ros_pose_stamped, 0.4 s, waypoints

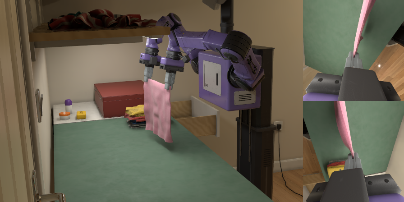R 419 -117 1081, 21 3 -98, 97 13 21, 4. L 390 118 1083, 20 2 -98, -97 -13 -21, 4. Base. Camera 920 1683 1398, -27 -94 -22, -96 28 -4
right_pose: {position: {x: 0.4185, y: -0.1169, z: 1.0815}, orientation: {x: 0.656, y: 0.747, z: 0.078, w: 0.069}}
right_gripper: {position: 0.0042}
left_pose: {position: {x: 0.3899, y: 0.1185, z: 1.0825}, orientation: {x: -0.747, y: 0.656, z: -0.070, w: 0.076}}
left_gripper: {position: 0.0042}
base: {forward: 0.0000, left: 0.0000, turn_left: 0.000}

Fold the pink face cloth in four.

right_pose: {position: {x: 0.4185, y: -0.1172, z: 1.0816}, orientation: {x: 0.657, y: 0.746, z: 0.079, w: 0.070}}
right_gripper: {position: 0.0000}
left_pose: {position: {x: 0.3898, y: 0.1186, z: 1.0826}, orientation: {x: -0.747, y: 0.657, z: -0.070, w: 0.077}}
left_gripper: {position: 0.0000}
